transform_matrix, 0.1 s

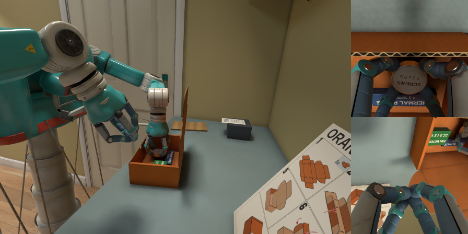R 442 -175 203, 38 37 -85, 48 70 52, 0, tips 0 -7 119, 8 0 122, 0 5 121, -8 0 122. L 432 75 31, -2 0 -100, -75 66 1, 38, tips 0 25 123, 25 0 123, 0 -27 122, -27 0 122. Base. Camera 605 -529 373, -16 94 -30, 98 18 2
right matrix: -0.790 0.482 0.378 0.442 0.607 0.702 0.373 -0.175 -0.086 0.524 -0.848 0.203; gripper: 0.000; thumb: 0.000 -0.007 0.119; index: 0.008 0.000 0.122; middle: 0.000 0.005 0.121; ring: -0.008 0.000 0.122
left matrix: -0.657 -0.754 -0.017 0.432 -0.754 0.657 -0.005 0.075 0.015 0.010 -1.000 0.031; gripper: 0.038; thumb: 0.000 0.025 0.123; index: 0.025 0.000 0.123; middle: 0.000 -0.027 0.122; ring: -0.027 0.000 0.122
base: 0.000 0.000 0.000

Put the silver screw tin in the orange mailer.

right matrix: -0.790 0.483 0.377 0.442 0.607 0.702 0.373 -0.175 -0.084 0.524 -0.848 0.203; thumb: 0.000 0.001 0.114; index: -0.010 0.000 0.109; middle: 0.000 -0.012 0.109; ring: 0.007 0.000 0.110
left matrix: -0.657 -0.754 -0.015 0.432 -0.754 0.657 -0.006 0.075 0.015 0.007 -1.000 0.015; gripper: 0.023; thumb: 0.000 0.012 0.117; index: 0.006 0.000 0.115; middle: 0.000 -0.007 0.114; ring: -0.008 0.000 0.114
